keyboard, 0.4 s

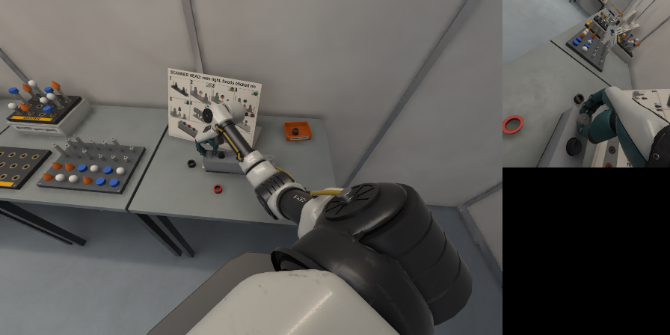R -168 625 546, 1 100 0, -99 1 16, 17, tips 14 31 124, 24 62 125, 6 62 125, -10 43 56, -22 41 51. Base. Head -41 53. Camera 1539, 0 80 60, 100 0 0

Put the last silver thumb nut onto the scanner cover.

> a1 e47 x15
